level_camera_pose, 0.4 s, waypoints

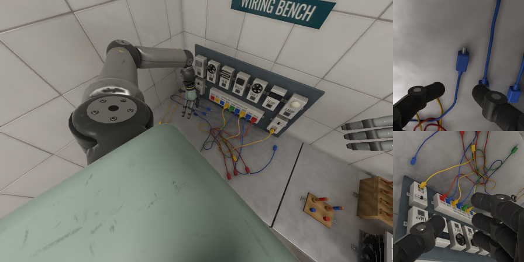R 392 272 161, -25 90 37, -96 -18 -20, 27, tips 0 -23 145, 23 21 146, 0 21 146, -23 21 146. L -11 646 596, 16 98 -14, 54 3 84, 28, tips 0 23 145, 23 -100 131, 0 -22 146, -23 -103 129. Base. Camera 1569, 0 84 54, 100 0 0
R598568290475590537404482480027t500500500i500500500m500500500r500500500 L497662399516598486554503584028t500500500i500500500m500500500r500500500 B500500500

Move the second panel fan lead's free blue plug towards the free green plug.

R598568290475589537404482480027 L497664402515598485559503581027t500499500i500498498m500499500
